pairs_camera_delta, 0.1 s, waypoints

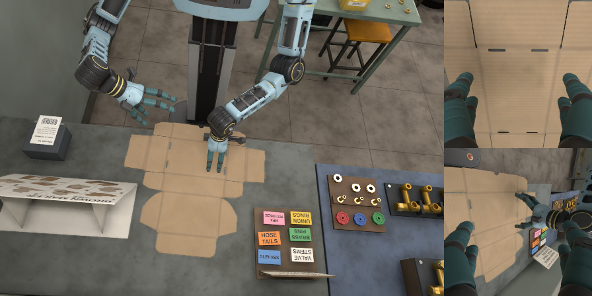R -200 -114 939, 62 37 69, 78 -25 -57, 112, tips 19 -66 131, 19 66 131, -19 66 131, -19 -66 131. L -24 16 1105, -11 44 89, -8 89 -45, 112, tips 19 66 131, 19 -66 131, -19 -66 131, -19 66 131. Base. Camera 1062, 12 -45 -89

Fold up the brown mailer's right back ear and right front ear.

R: position x=-4 y=+9 z=+9 rotation rx=-0.1 ry=+0.2 rz=+0.3 grip=-8 thumb thumb_x=+0 thumb_y=+9 thumb_z=+0 index index_x=+0 index_y=-9 index_z=+0 middle middle_x=+0 middle_y=-9 middle_z=+0 ring ring_x=+0 ring_y=+9 ring_z=+0 | L: position x=-1 y=+4 z=+6 thumb thumb_x=+0 thumb_y=-2 thumb_z=+1 index index_x=+0 index_y=+2 index_z=+1 middle middle_x=+0 middle_y=+2 middle_z=+1 ring ring_x=+0 ring_y=-2 ring_z=+1 | base forward=+0 left=+0 turn_left=+0.0
